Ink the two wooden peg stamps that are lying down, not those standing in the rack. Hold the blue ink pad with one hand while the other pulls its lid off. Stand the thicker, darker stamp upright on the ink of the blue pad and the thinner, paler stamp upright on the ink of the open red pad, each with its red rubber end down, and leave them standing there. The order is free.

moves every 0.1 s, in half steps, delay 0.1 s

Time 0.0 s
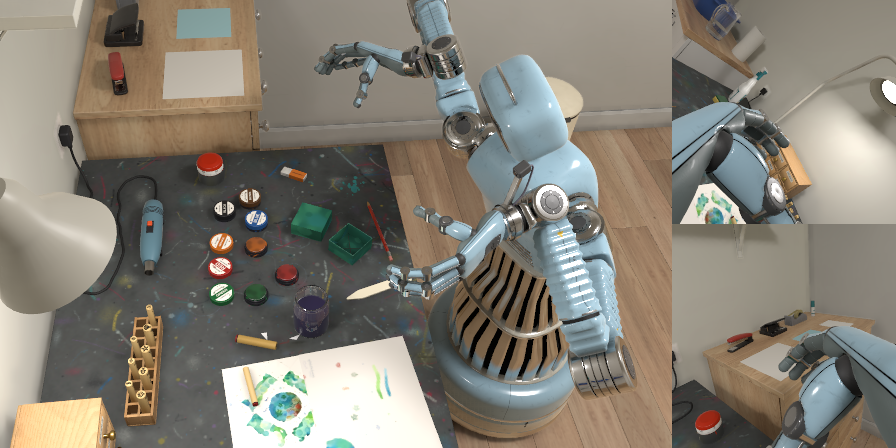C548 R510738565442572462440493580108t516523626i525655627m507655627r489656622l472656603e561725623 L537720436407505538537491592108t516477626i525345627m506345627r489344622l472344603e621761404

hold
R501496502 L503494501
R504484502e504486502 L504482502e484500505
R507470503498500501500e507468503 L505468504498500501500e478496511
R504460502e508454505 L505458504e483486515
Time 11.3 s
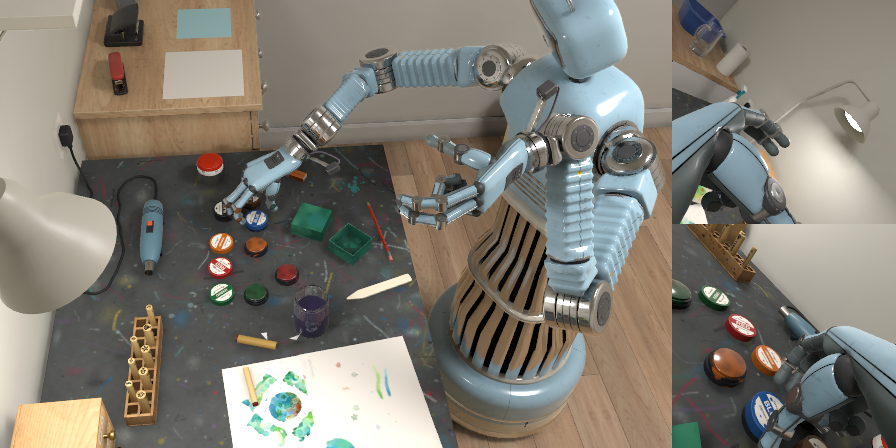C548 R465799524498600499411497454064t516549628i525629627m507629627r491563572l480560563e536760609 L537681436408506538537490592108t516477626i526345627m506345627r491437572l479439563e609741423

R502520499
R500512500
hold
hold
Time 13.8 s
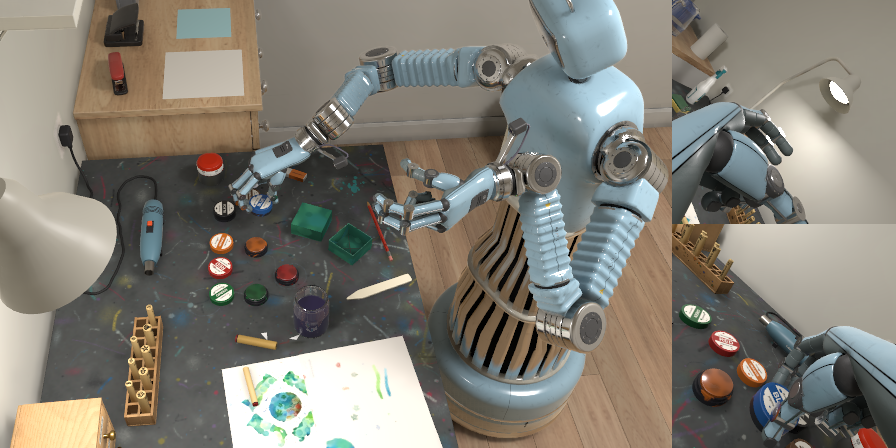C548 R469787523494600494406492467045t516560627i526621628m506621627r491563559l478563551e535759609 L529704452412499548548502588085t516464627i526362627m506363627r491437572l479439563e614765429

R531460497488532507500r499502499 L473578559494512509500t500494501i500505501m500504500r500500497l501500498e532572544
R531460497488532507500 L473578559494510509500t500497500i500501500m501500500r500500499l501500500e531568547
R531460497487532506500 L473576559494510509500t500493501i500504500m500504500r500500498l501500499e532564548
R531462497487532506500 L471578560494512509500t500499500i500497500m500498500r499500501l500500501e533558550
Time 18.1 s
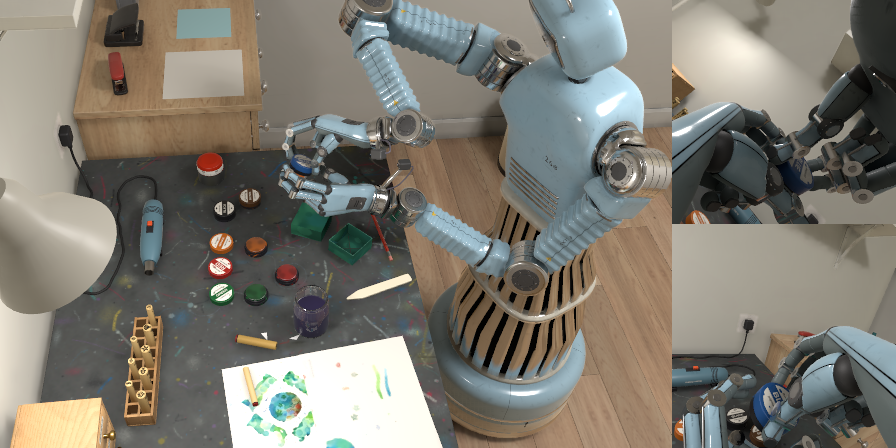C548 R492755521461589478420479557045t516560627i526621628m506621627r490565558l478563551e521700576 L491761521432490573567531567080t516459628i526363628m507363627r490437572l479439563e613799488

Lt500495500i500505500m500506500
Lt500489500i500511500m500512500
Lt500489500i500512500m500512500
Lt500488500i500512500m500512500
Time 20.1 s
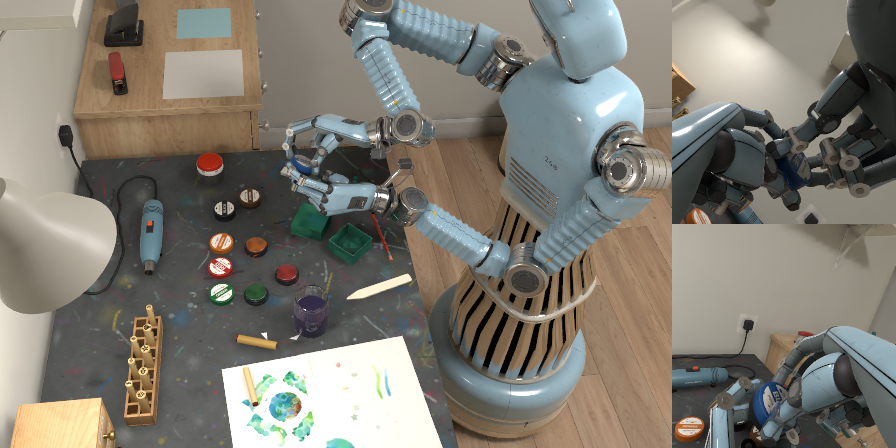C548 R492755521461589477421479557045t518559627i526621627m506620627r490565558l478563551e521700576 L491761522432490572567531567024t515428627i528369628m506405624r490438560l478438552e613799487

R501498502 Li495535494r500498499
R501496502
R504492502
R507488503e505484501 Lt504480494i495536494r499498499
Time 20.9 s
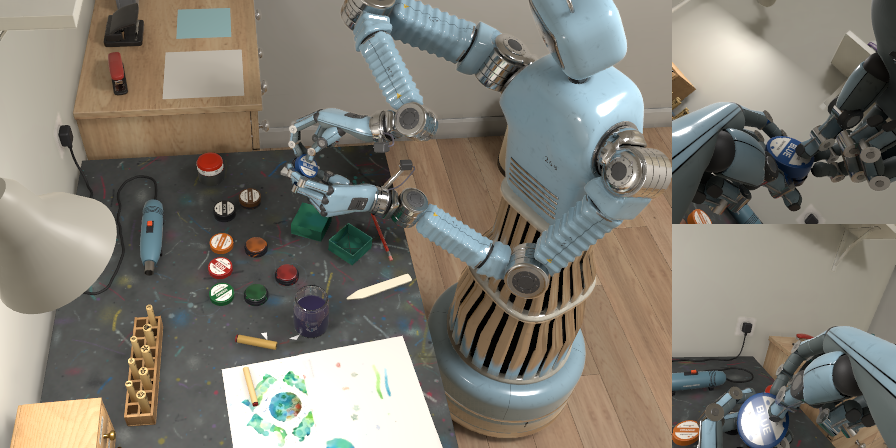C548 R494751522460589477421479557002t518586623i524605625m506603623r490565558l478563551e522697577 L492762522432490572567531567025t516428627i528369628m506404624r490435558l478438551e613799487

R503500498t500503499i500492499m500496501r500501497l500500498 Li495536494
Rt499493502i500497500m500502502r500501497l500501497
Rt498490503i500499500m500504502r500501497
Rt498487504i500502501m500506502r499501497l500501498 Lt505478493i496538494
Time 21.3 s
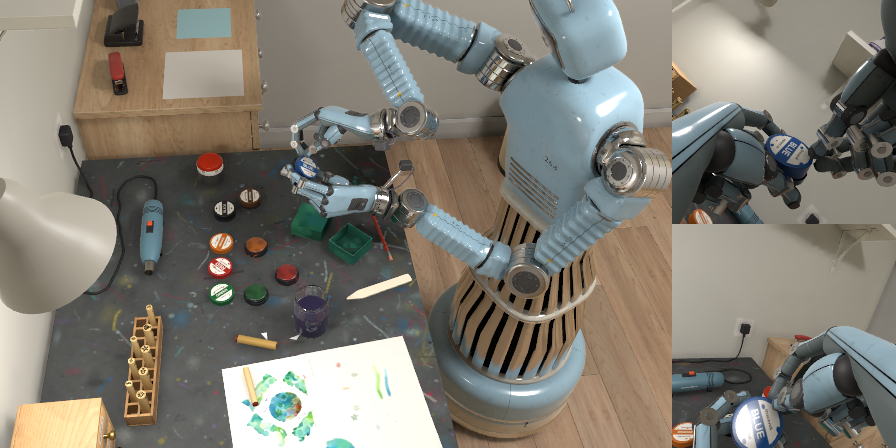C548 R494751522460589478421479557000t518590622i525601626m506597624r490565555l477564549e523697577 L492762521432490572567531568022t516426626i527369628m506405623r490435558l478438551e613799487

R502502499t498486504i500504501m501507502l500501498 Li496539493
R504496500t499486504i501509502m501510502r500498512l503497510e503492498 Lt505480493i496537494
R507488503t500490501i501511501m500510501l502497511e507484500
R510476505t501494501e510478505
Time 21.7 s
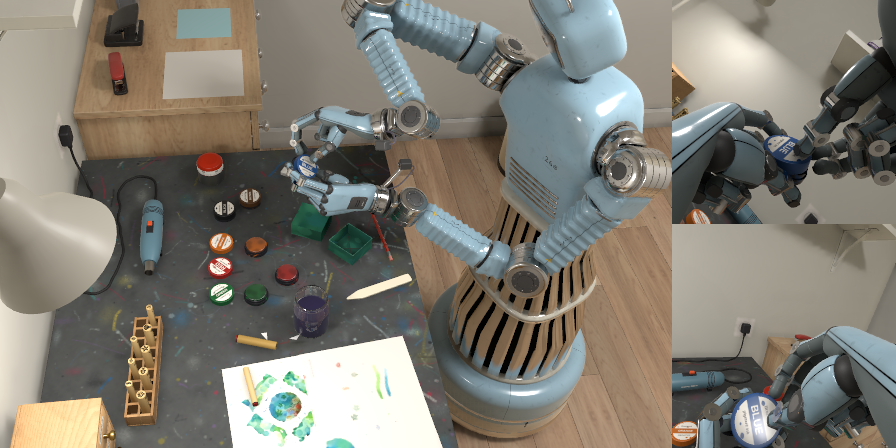C548 R495750523461589478421479557021t516572627i526610627m507609627r490563563l479561555e523695577 L491761522432490573567531567022t517426626i528368628m506406623r490435558l478438551e613799487

R514468508t501498500i500503500m500504500r500500504e513476506
R513472506t500498500r500500503l501500502e511476507
R509480504t499496500l501500502e509482504
R504490502t500500499i500499500r500500503l501500502
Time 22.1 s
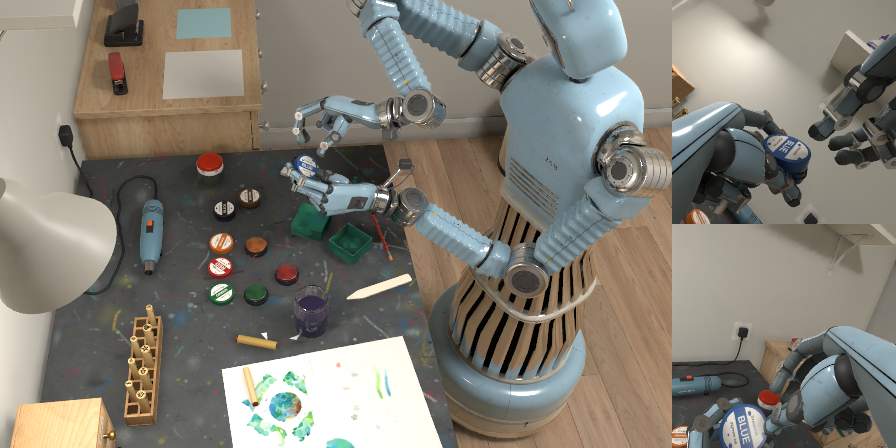C548 R497744524461589477420479557029t516568628i526613627m507612627r490563567l479561559e525691579 L492761522432490573567531567021t517425626i528368628m506406623r490435558l478438551e613799487

Rt500499498r500500503l501500502
Rl501500502
Rr500500502
Rt500495501i500505500m500505501l501500501
R499498498t500482501i500517500m500517500 Le498498492
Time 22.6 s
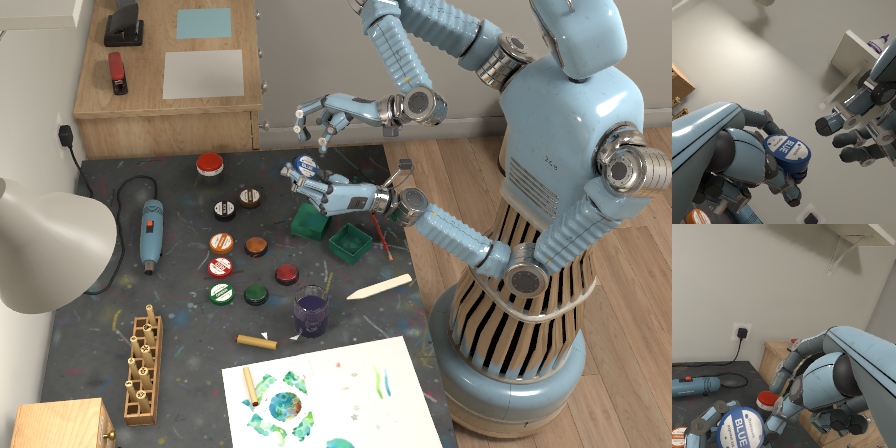C548 R497744524461589478420479557029t516567626i526613627m507613627r491563571l479561562e526690579 L491761522432490573567531567021t517425626i528368628m506406623r490435558l478438551e613799487

R499498494503498501500m500516500e502490496 L501500497499498498500
R499498491505494501500e507484493 L500498493498496497500e492494484
R498496489505492501500t500495500e507484496 L499498491497494495500e490494480
R496498486504490500500e505490497 L498498489498492492500e490494483
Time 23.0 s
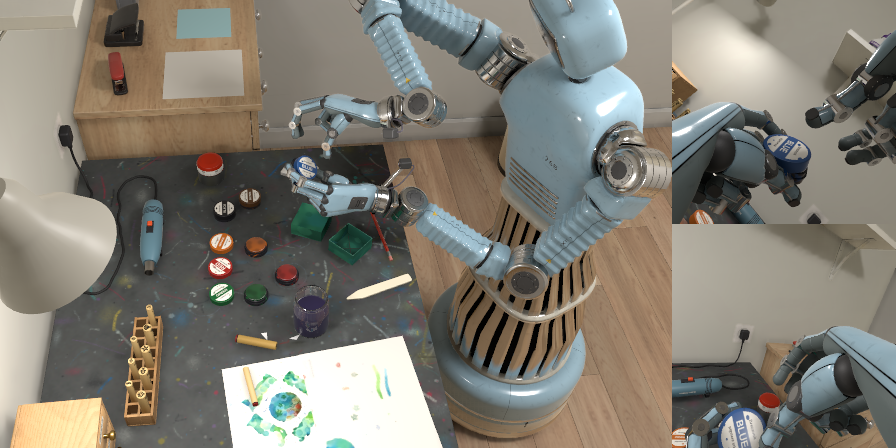C548 R497744523461590479419478555061t516551628i526629628m507628627r491563571l479561562e526688578 L491761521431492572567530568021t517425626i528368628m506406623r490435558l478438551e612798485

R495498484507488500500 L498498485498490492500e491494485
R495496480508488502500 L498498485495490491500e488492484
R495494480508486502500 L498500485495488491500e489492486
R493496481507486500500 L497498483496488490500
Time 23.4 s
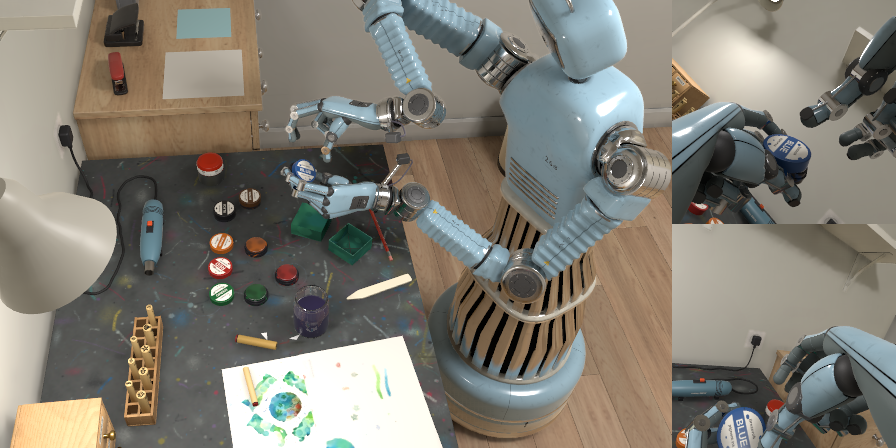C548 R495743520462590480415475547063t516549628i526629627m507629627r491563571l479561562e527686577 L491761518425498567564528572021t517425626i528368628m506406623r490435558l478438551e610797481

R493496481507486500500 L498498485495490489500
R495498480507486500500 L498498485494488490500
R495498480508486502500 L498498482495488491500
R493498481508486502500 L498498485496488490500e489492497
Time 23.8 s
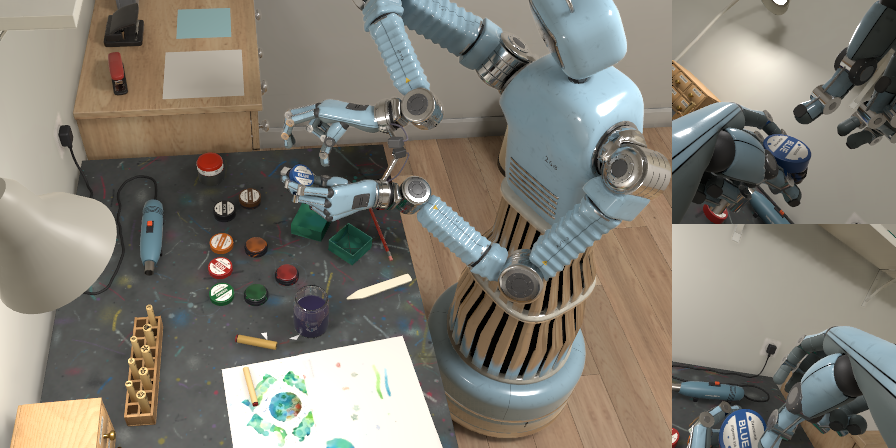C548 R494743515464592482410472534063t516549628i526629627m507629627r491563571l479561562e527686577 L489762514419507559558526577021t517425626i528368628m506406623r490435558l478438551e608795480

R493500481507486500500 L497498483496488490500e485488491
R495502480507486500500 L497498483495488491500e485488491
R493504481507488503500 L496500486495490491500e483488492
R493504481507488503500 L496500486496490490500e485490498
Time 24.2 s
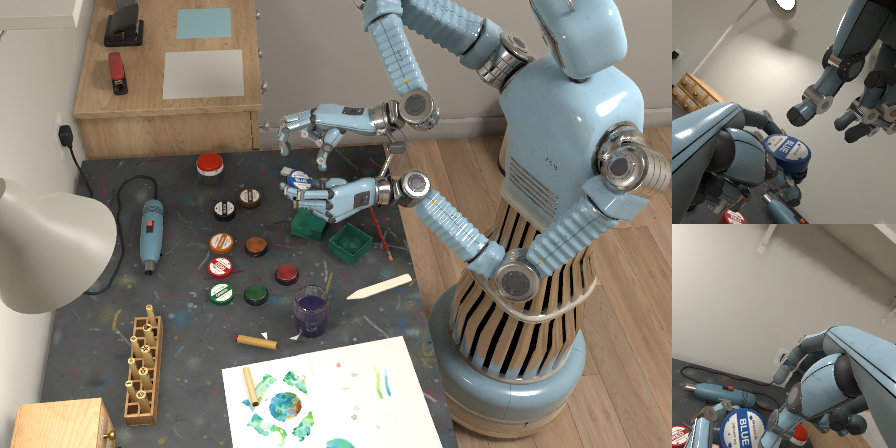C548 R492743511465592484408470524063t516549628i526629627m507629627r491563571l479561562e527686577 L489762510416514552554525581021t517425626i528368628m506406623r490435558l478438551e605793479

R495504480507486500500 L497498483496488490500t505481494i495537493e488492503
R495504480507486500500 L497496483495488491500e485490502
R495504480507486500500 L498498485494488490500e484486496
R493506481507486500500 L498500485495488489500t503480494e482486494
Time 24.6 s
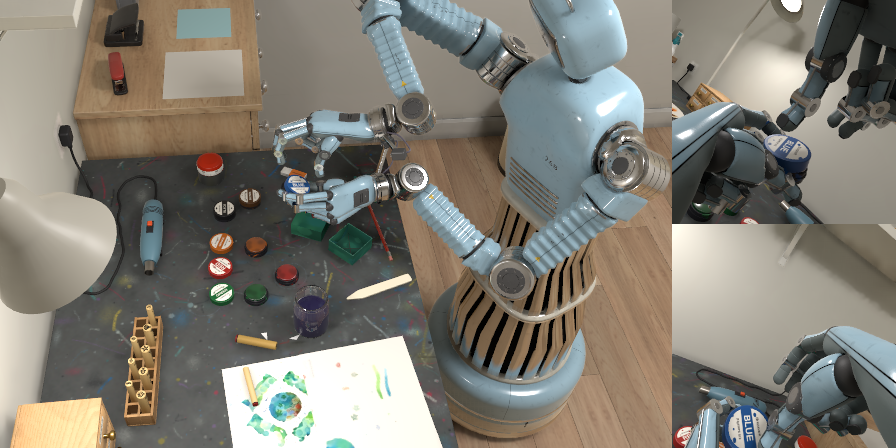C548 R491744506466593486406467513063t516549628i526629627m507629627r491563571l479561562e527686576 L488762506413521544548524584022t518425626i526368628m506406623r490435558l478438551e602791479

R494504483508488502500 L499500487496490490500e482486494
R496504486505490501500 L498498489498492492500t502480493i497539493e487490498
R497502488503492501500 L496498490497492495500i497541493e489492502
R498502492503494501500 L499498494e492492498
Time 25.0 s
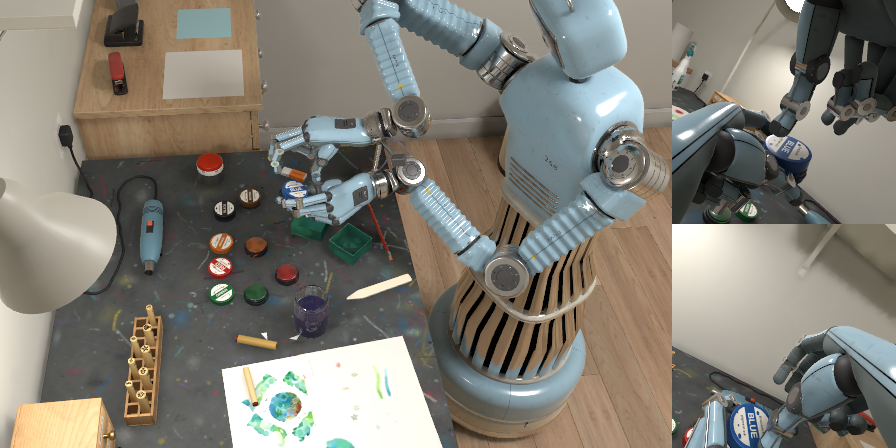C548 R489745503466593488406467503063t516549628i526629627m507629627r491563571l479561562e527687575 L487763503412529536543523587022t518425626i526367628m506406623r490435558l478438551e599788478

R499500494503496501500 L500498496499498498500i497538494e492492491
Le494494494
hold
hold
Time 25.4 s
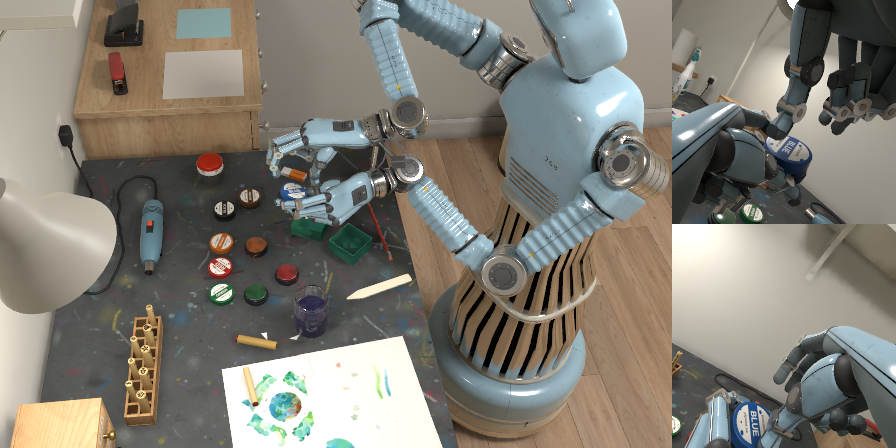C548 R489745501467594489406466499063t516549628i526629627m507629627r491563571l479561562e527687575 L487762502411531534542523588022t518425626i526367628m506406623r490435558l478438551e597787477

hold
R501504497499500498500
R502510496499502498500
R505516492498504497500
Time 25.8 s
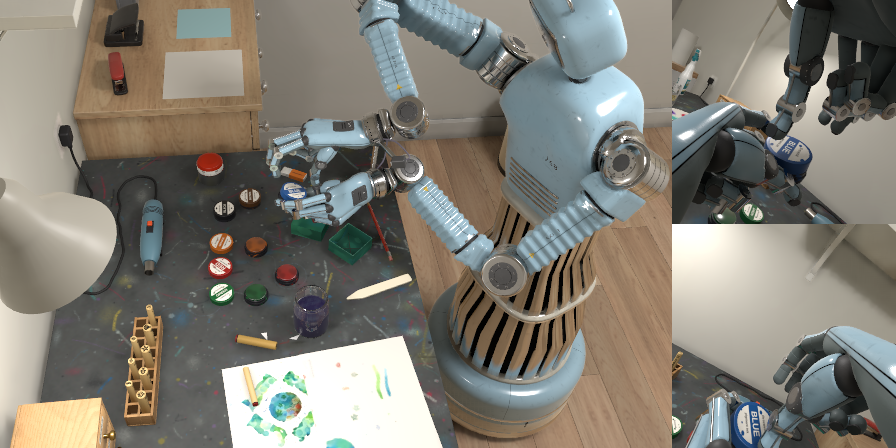C548 R489746501467594488406467499063t516549628i526629627m507629627r491563571l479561562e526687574 L487762502411531534542523588021t518425626i526367628m506406623r490435558l478438551e597787477

R504522491498506497500
R502524492498506497500
R500522493499504498500
R498518497499502498500
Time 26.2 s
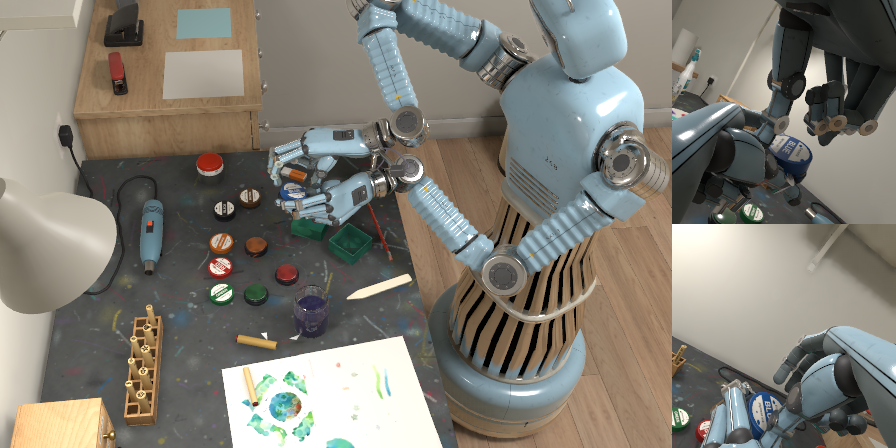C548 R489751499469594488405469504063t516549628i526629627m507629627r491563571l479561562e525690570 L487763502411531534542523588021t517425626i526367628m506406623r490435558l478438551e597787477

R496516498
R497510499
R500506500
R500502500
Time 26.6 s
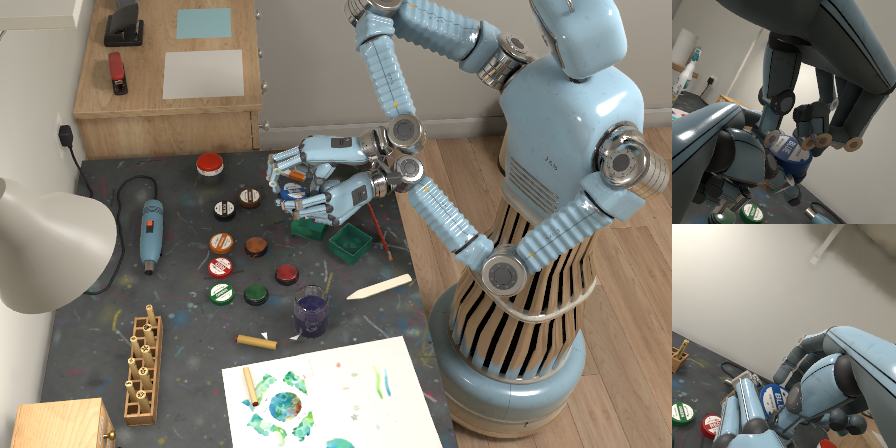C548 R489754499470595488405470504063t516549628i526629627m507629627r491563571l479561562e524691569 L487763502411531534542523588021t518424626i526367628m506406623r490435558l478438551e597787477

hold
hold
Rt500506500i500494500m500494500
Rt500512499i500488500m500488500 Lt503481494i497538493m500501499
Rt500512499i500488500m500488500
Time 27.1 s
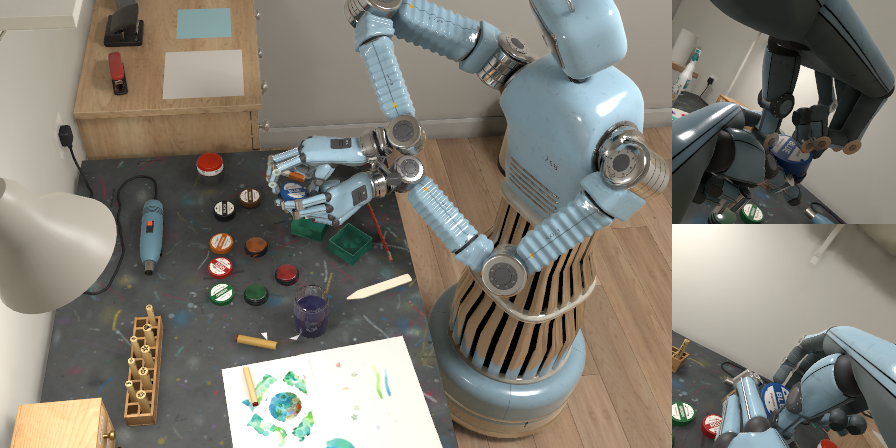C548 R489754499470595488405470504058t516552628i526626627m507626627r491563571l479561562e524691569 L487762502411531534542523588021t517424626i526367628m506406623r490435558l478438551e597787477

Rt500511499i500499500m500501500 Li496539493
Rt500499500i499500500m500499500
Rt500502500i499497499m500496499r500500497l501500497 Li496538493m500499501
Rt500504500i499492499m500492499r500500496
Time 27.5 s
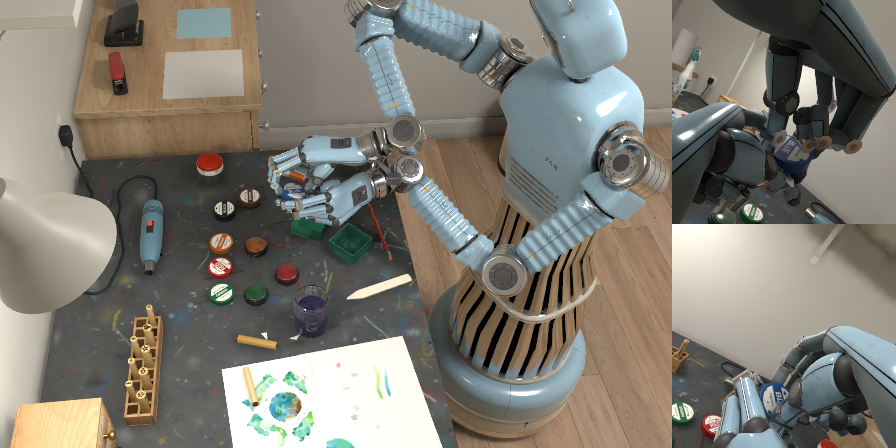C548 R489754499470594488405470504048t516560627i526624628m507625627r491563571l479561562e524691569 L487763502411531534542523588021t517424626i526367628m506407622r490435558l478438551e597787477

Ri499494500l501500496
Rt500508499i499493500m500493499r500500496l501500497
Rr500500496l501500497
Rt500508500l500500497
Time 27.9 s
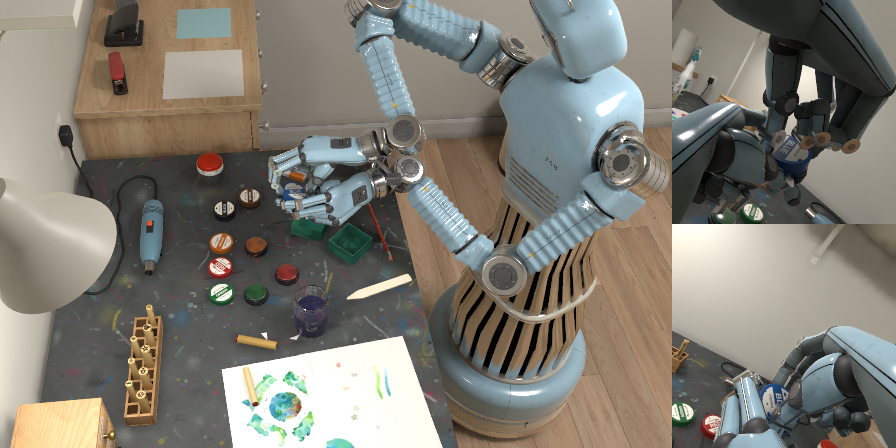C548 R488754499470594488405470504046t516559627i525621627m507622627r491563566l480561558e524691569 L487763502411531534542523588021t517424626i527367628m506406623r490435558l478438551e597787477

Rr499500496l500500497 Lt503483494i496537493
hold
Rr499500496l500500497
R503498501
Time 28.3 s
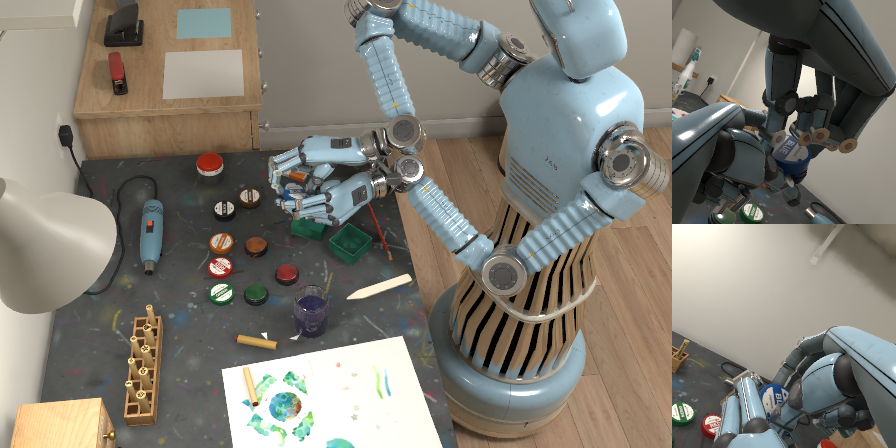C548 R489754499470594488405470504046t516558628i525621627m507621627r491562563l479561555e524691569 L487763502411531534542523588021t516425626i527367628m506406623r490435558l478438551e597787477

R503496501r500501497l500501497
R503490501
R504484502 Lt504483495i496536494
R503476505i500494500r499502498e510480508
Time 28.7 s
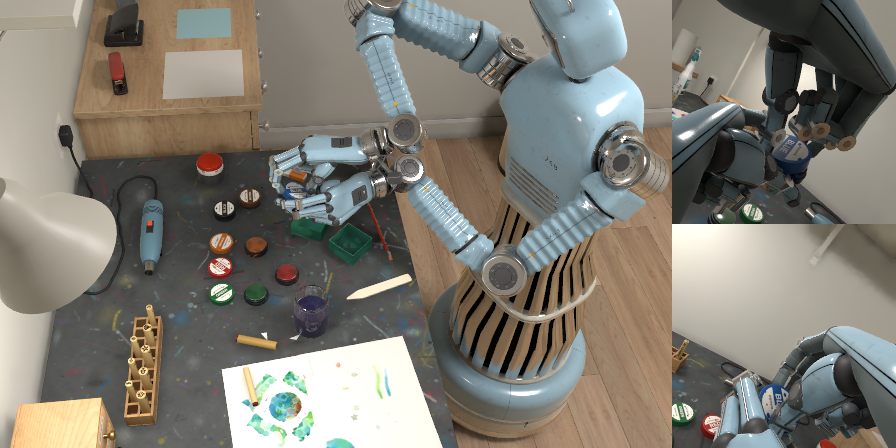C548 R489753499470594488405470504046t516558628i525621627m507621627r491563559l478562552e525690570 L487762502411531534542523588021t516425626i527368628m506406623r490435558l478438551e597787477

R502470508e512478512
R499466510
R496466509
R498472508
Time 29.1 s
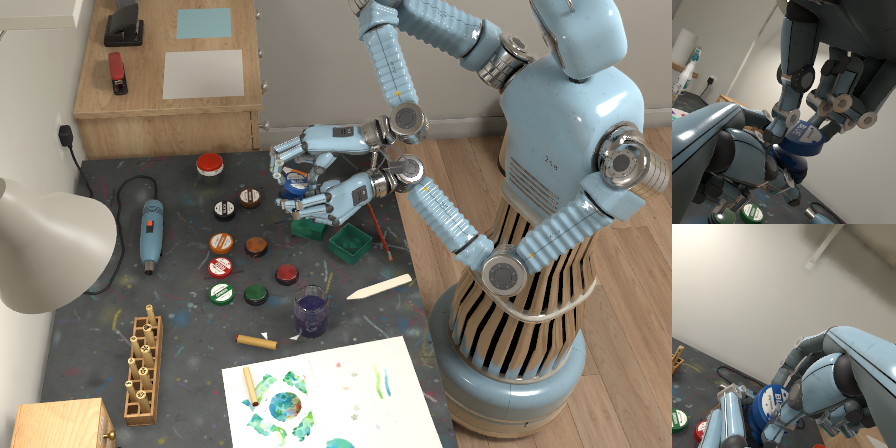C548 R489746501470595488405470504046t516558628i526620627m507621627r490564558l478562551e527686574 L487763502411531534542523588021t517425626i527368628m506406623r490435558l478438551e597787477

R499482505
R499492503
hold
R502498499 Lt504485495i496536493
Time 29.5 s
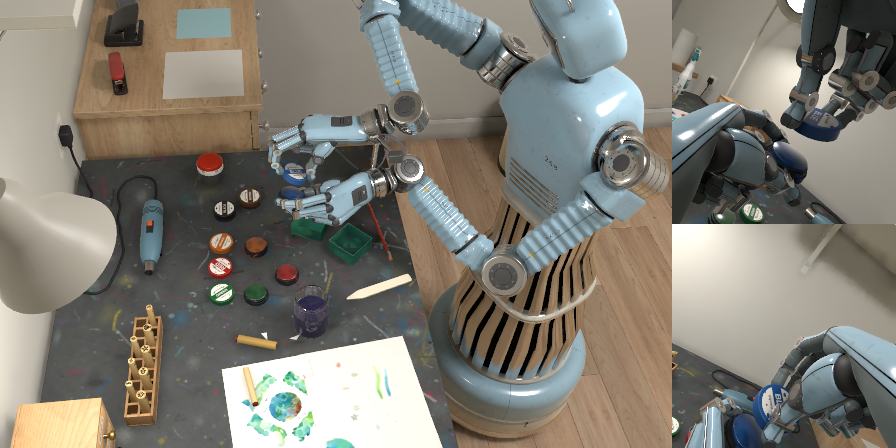C548 R488743502470595488405470504046t516558628i526620627m507621627r490564558l478562551e527686575 L487762502411531534542523588021t517425626i527368628m506406623r490435558l478438551e597787477

hold
R501498502
R495500510
R486500520 Li497535494
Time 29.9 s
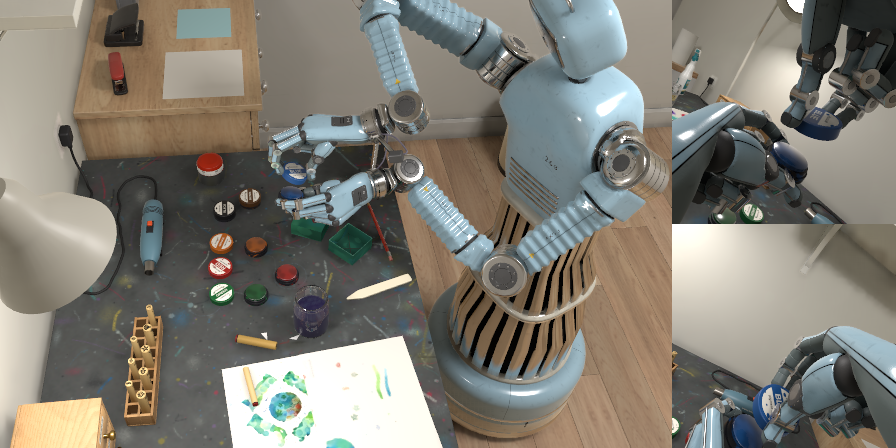C548 R488743502470595488405470504046t516558628i526620627m507621627r490564558l478562551e527686575 L487763502411531534542523588022t518426626i526368628m506406623r490435558l478438551e597787477

R475496536
R467490550502502499500
R465476559501504497500e516498565
R469462561500506496500e523494565 L500500500500498500500i496534494
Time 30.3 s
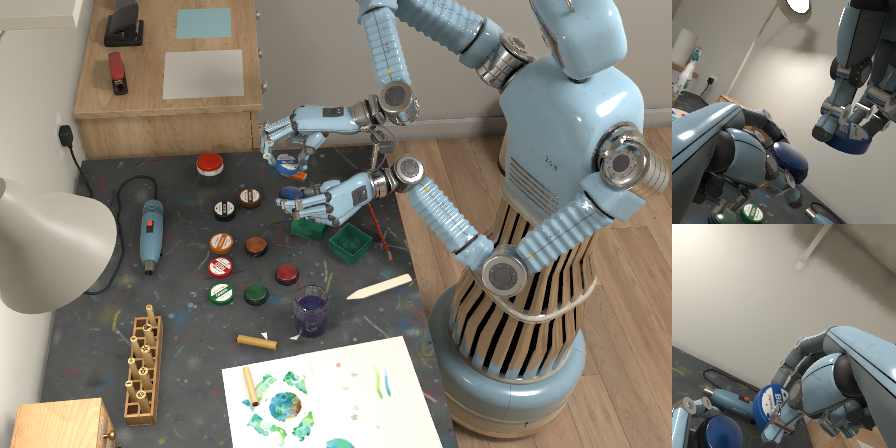C548 R483742509470595488405470504046t516558628i526620627m507621627r490564558l478562551e528687584 L487763502411531534542523588023t518427626i527368628m506406623r490435558l478438551e597787477

R480446555500510493500e525488557
R490440548499512491500
R498456546500514488500 L502498499
R501486548501516486500t502508500m499494500l501500499
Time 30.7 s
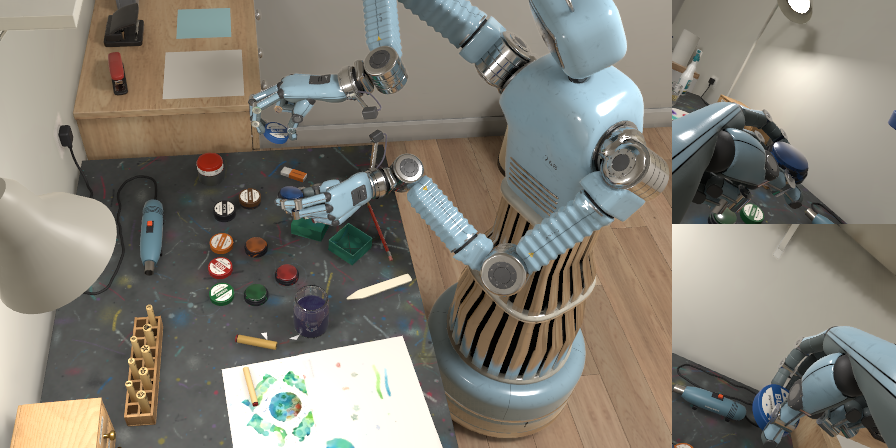C548 R479732521474596490404475511046t516558628i526620627m507621627r490564558l478562551e533685597 L486763502411531533541523588023t518427627i527368628m506406623r490435558l478438551e597787477

R501524551501518486500
R499554552500518484500
R499574552500518484500
R501584548499516487500e497520514
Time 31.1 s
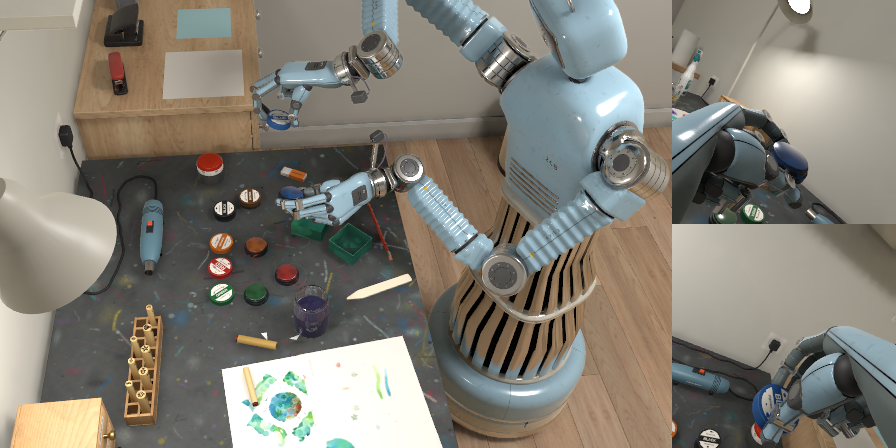C548 R479736532485598492404487523046t517558628i526620627m506621627r490564558l478563551e535687602 L487763502411531533541523588024t518427627i527368628m506406623r490435558l478438551e597787477

R503590543500514488500e495518508
R502592534501512490500
R501596528499510491500
R500598523500508493500
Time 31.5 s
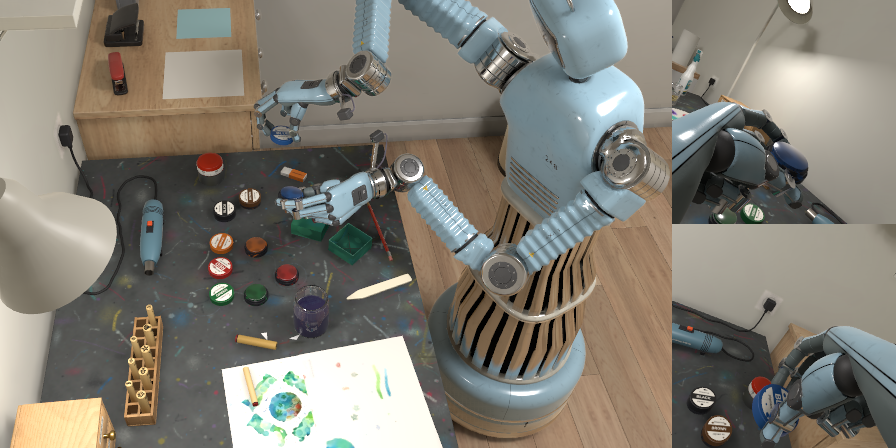C548 R480755542493600493406496534046t517558628i526620627m506621627r490564558l478563551e534692604 L487763502411531533541523588024t518427627i527368628m506406623r490435558l478438551e597787477

R501598521501506495500t499509499
R502598518500506496500e480526482
R500594516499506494500e480526479
R502590515500504496500e480528479
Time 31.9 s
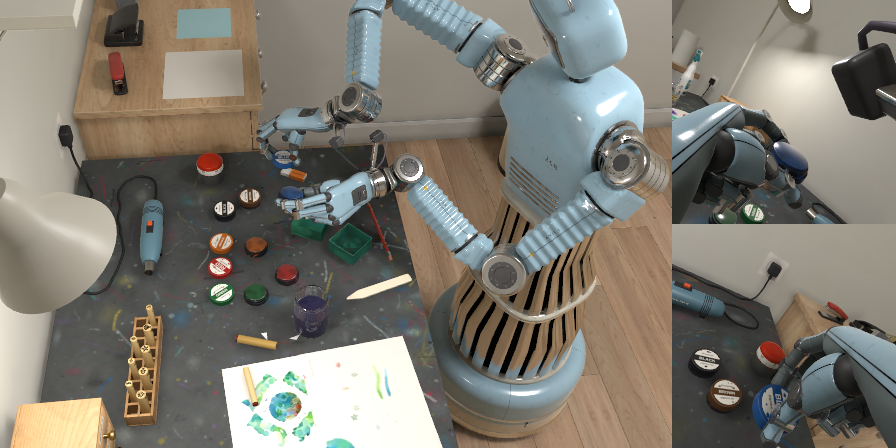C548 R480778547497600493408500539046t516558628i526620627m506621627r490564558l478563551e529698601 L486763502411531533541523588024t518427627i527368628m506406623r490435558l478438551e597787477

R503582512501504497500
R501570509499504498500
R500554504
R501538502
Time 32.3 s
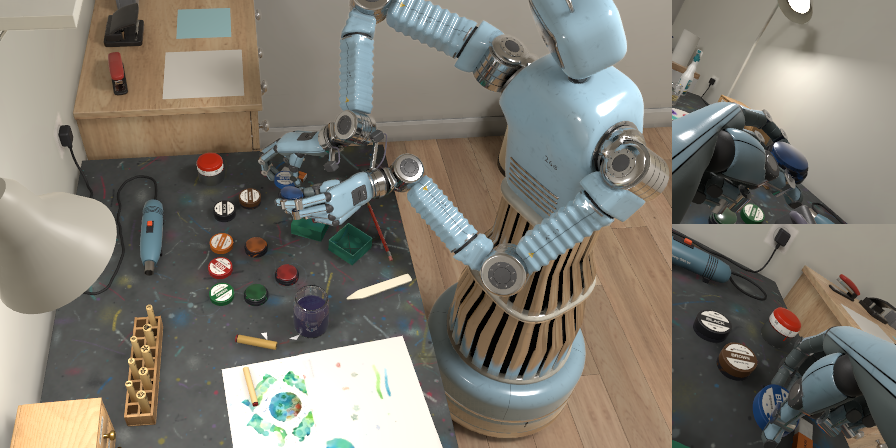C548 R480798550500600493409503542046t516558627i526620627m506621627r490564558l478563551e524707596 L486763502411531533541523588024t518427627i527368628m506406623r490435558l478438551e597787477

R502524499
R502516499
R500508500
R500504500t501506500i499496500m500496500
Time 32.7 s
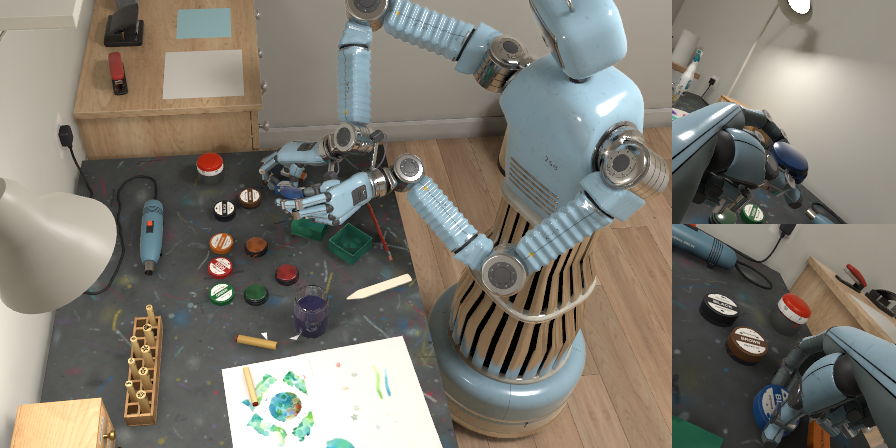C548 R480803550500600493409503542046t516558627i526620627m506621627r490564558l478563551e523709595 L486763502411531533541523588024t518427627i527368628m506406623r490435558l478438551e597787477

Rt500502500i500499500m500498500
Rt500499500i500501500m500501500l500500501
Rt500497500i500503500m500503500l500500501
Rt500495500i500505500m500505500l501500500
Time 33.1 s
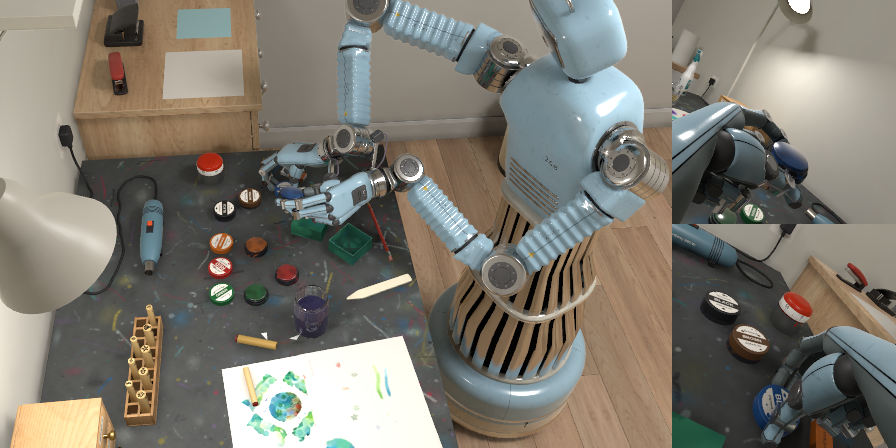C548 R480803550500600493409503542049t516557628i526622627m506622627r490564558l478563551e523709594 L486763502411531533541523588024t518427627i527368628m506406623r490435558l478438551e597787477

Rt500492500i500508500m500508500r500501504l502498504
Ri500506500m500508500r500499505l501500504
Rt500496500i500503500m501507500r500499510l501499507
Rr500500506l501500503
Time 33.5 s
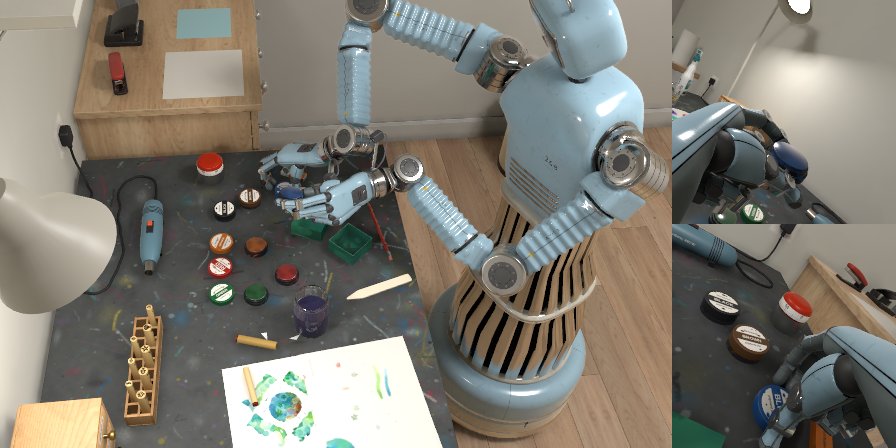C548 R480803550500600493409503542062t516551628i526629628m506629627r490564561l479561554e523709594 L486763502411531533541523588024t518427627i527368628m506406623r490435558l478438551e597787477

Rr500501505l501500503
Rm500500499r500500503l501500502
Rm500499500r500500503
Rm500498500l501500502
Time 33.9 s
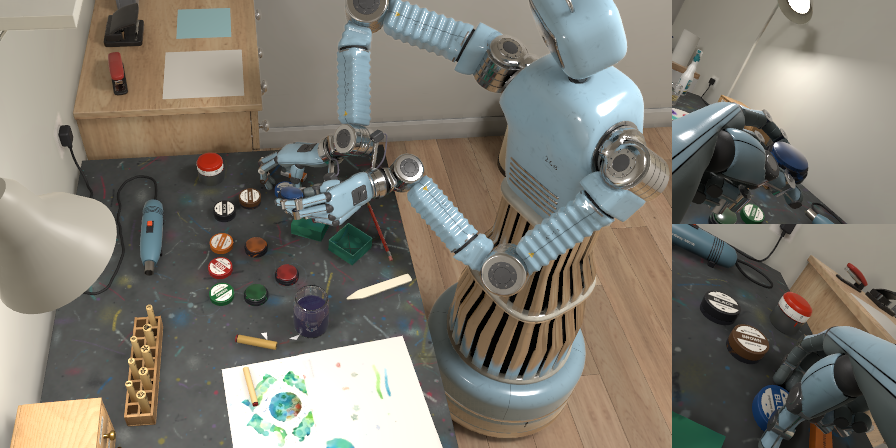C548 R480803550500600493409503542065t516550628i526629628m507633627r490564568l479561559e523709594 L486763502411531533541523588024t518427627i527368628m506406623r490435558l478438551e597787477

R500498500m500497500r500500502l501500502
R500492500m500497500r500500502
R502482499t500498500i500501500m500499500
R502468499l501500501e508480509
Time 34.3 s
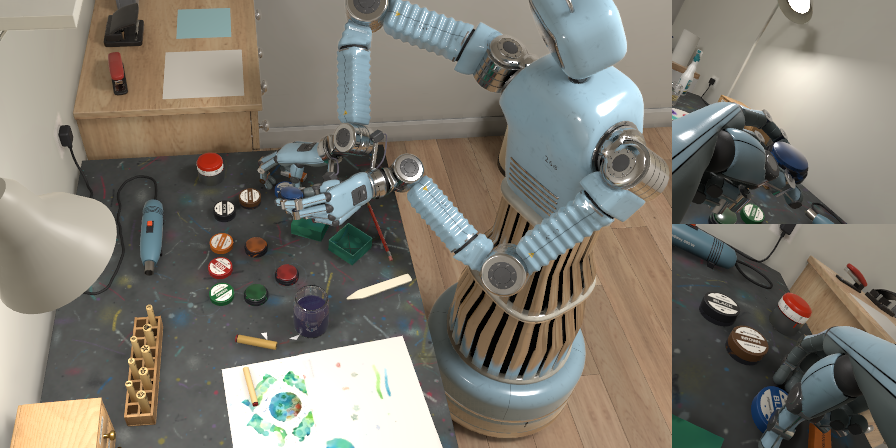C548 R480802550500600493409503542063t516550628i526629628m507629627r491563571l479561562e523709595 L486763502411531533541523588024t518427627i527368628m506406623r490435558l478438551e597787477

R500454496m500501500e511472514
R501436490500498500500e515468517
R501422486498498501500e518468517
R500412481497496502500e521468522
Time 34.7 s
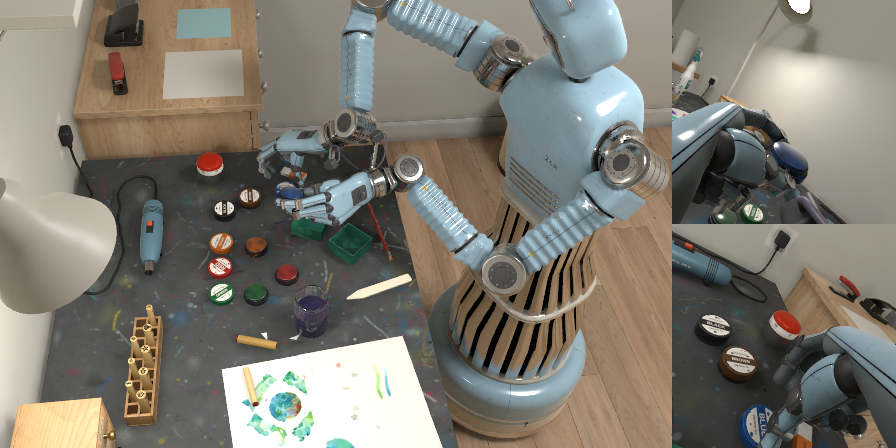C548 R480790548500600492409503541066t516548628i526630628m507630627r491564572l479561563e526704597 L486763502411531533541523588024t518427627i527368628m506406623r490435558l478438551e597787477

R500408477497496502500e520468518
R498406473498496504500e517468508
R499408468498496504500e514470508
R499408463495494503500e513472502
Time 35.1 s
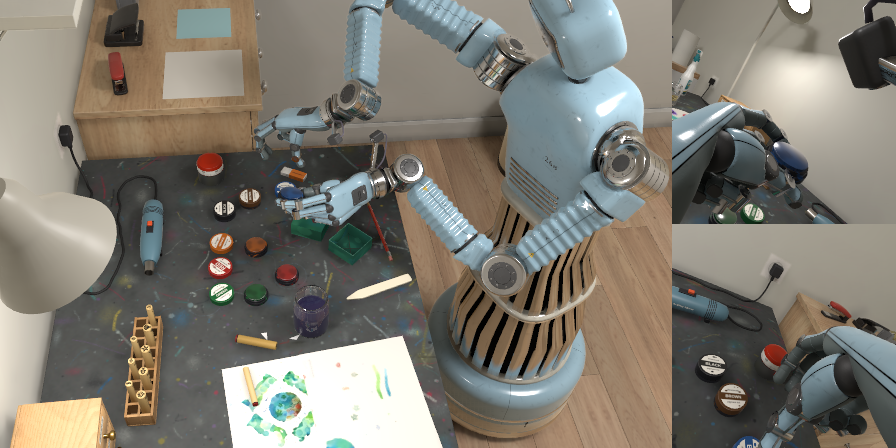C548 R479770543498599490408502538066t516548628i526630628m507630627r491564572l479561563e530696601 L486763502411531533541523588024t518427627i527368628m506406623r490435558l478438551e597787477

R498412459493492504500e510474494
R497416453493492507500e507474489
R497422445493492507500
R498438443491492508500
